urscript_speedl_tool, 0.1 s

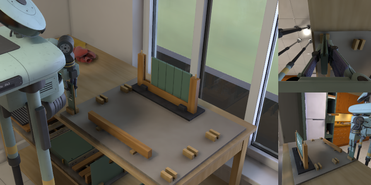R -306 920 1496, 0 100 0, 72 0 70, 11. Base. Camera 1036, 1 52 85, 100 -1 0

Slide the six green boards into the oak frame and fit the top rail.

speedl(in_tool([-0.004, 0.004, -0.074, 0.00, 0.00, 0.00]), a=5)
rq_move(255)
set_base([0.000, 0.000, 0.00])
